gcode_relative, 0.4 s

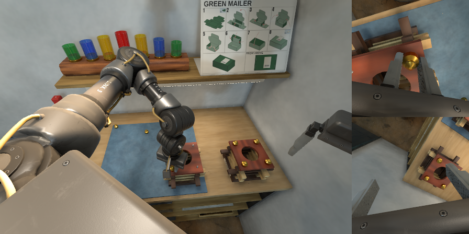R 404 -156 468, 0 0 -100, 19 98 0, 110. L 345 199 169, 0 0 -100, -15 99 0, 25. Base. Head 32 46. Camera 119 43 763, 59 37 -72, 53 -85 0

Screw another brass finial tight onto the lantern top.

T2 G91 G1 X0.2 Y-0.6 Z-0.1 A0.0 B0.0 C32.6 S40.0
